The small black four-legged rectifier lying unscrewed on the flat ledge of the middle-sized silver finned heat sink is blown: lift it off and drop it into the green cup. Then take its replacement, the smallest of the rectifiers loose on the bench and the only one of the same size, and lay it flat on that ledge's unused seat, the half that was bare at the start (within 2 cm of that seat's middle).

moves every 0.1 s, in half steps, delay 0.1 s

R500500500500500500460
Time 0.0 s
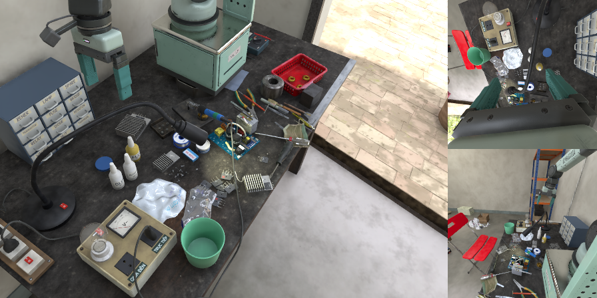C551 R445627393503598481418514555094e453536478

R508504499500502500460
R520510497500502502460
R534518496501506506460
R544524494501510508460
R556530492500514510470
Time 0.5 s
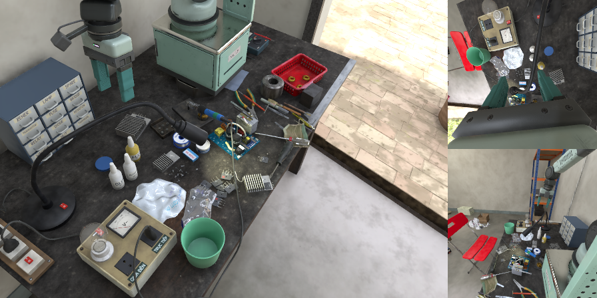C551 R450630392500598481419511558056e455536477

R565536491500518512500
R574542491500518514500
R578546491499518516500
R583550490499520516500
R583550490498520514500
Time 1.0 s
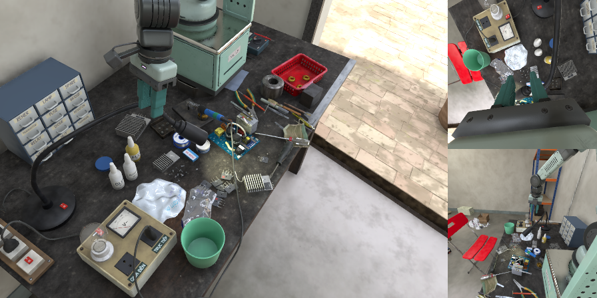C551 R469640390485597482428502570033e466536468

R588554491496520515500
R590560492496520515500
R590562492495520515500
R588564493495520517500
R584564494495520515500
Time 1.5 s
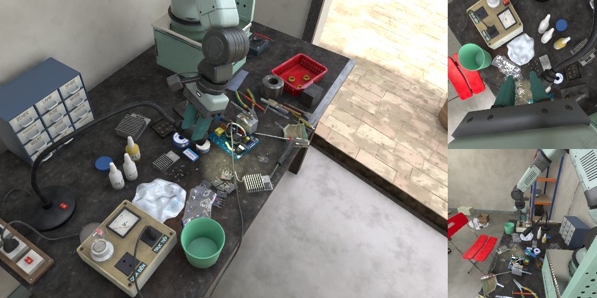C551 R492656388469593483442495582033e484544453

R586568495495518515500
R581568496493518516500
R581570498493518516500
R579570498493518516500
R579572500493518516500
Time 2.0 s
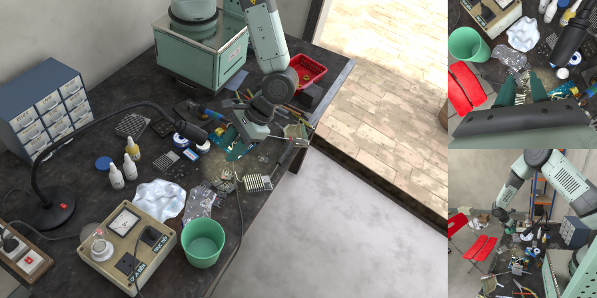C551 R514674387453587485458493591033e507560440

R575570501491516516500
R569566500491516516500
R565564501491516516500
R561562502489516516500
R553554501490512514500
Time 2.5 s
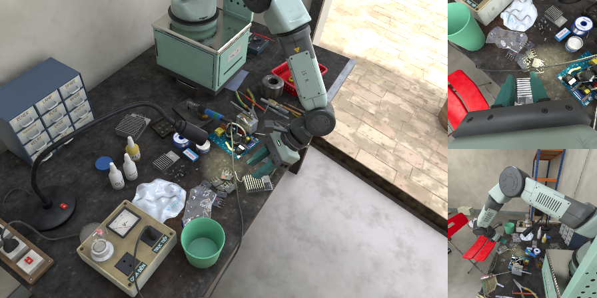C551 R533692387438577487474495596033e529584435

R547548500492510512500
R538540499493508507500
R531532501495506505500
R518520501
hold
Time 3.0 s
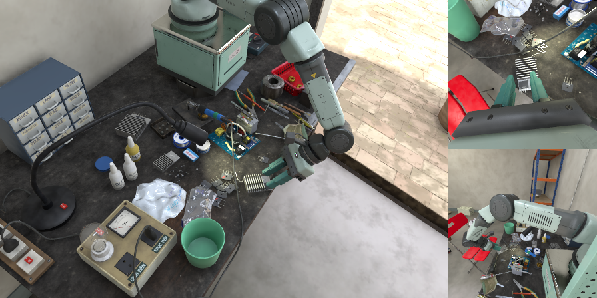C551 R543703387431571488482500598033e541605436

hold
hold
R500502500
R500508498
R500512498
R500512498
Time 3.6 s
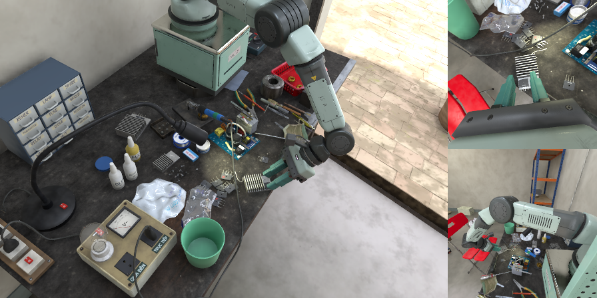C551 R544704387431571487482500598033e541607437

R500510498
R500512500
R500510500
R500508500
hold
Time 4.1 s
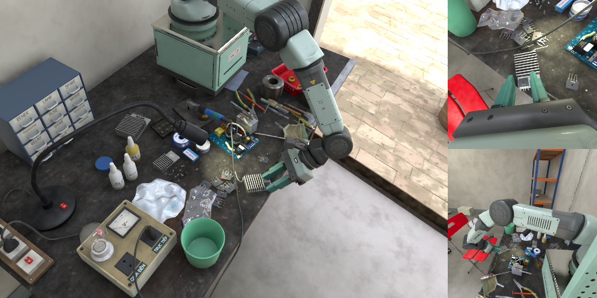C551 R544707387431571487482500598033e541610436

R500504500
R500504500
R500506500
R500500500
hold
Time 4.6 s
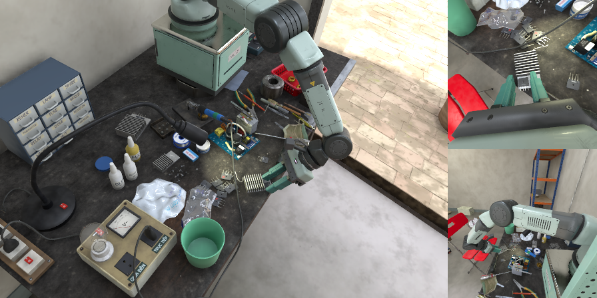C551 R544708387431571487482500598033e541611436

hold
hold
hold
hold
R500500500500500500484
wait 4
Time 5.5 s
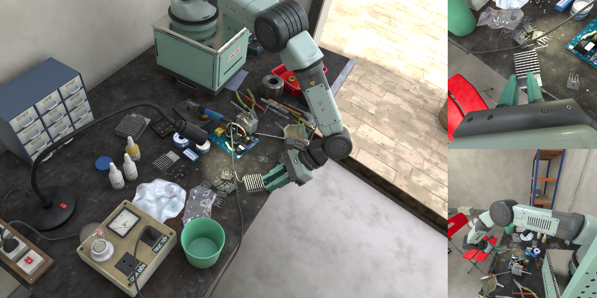C551 R544708387431571487482500598022e541610436

hold
R500488498500498500500
R495474495500492500500
R485464482500484498500
R473460470499478496500
R460456456497470496500
R452454445495464497500
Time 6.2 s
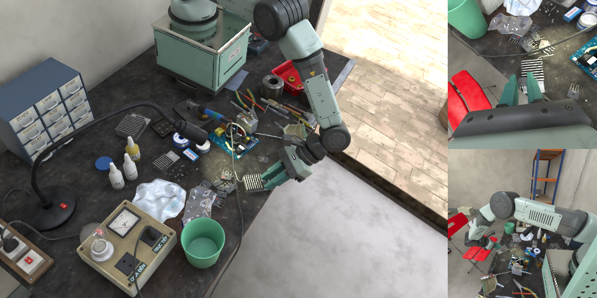C551 R541701383434572480472500596022e539601436

R444454437496462499500
R435452428496460501500
R432454425495460505500
R429456421493460505500
R429462421491462508500
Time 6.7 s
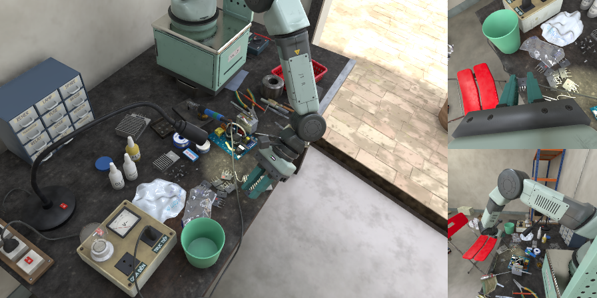C551 R525689366445571456441504580022e530584435

R429466421490462510500
R434474424490462512500
R437480428490464512500
R444492433490470512500
R451502441490476510500
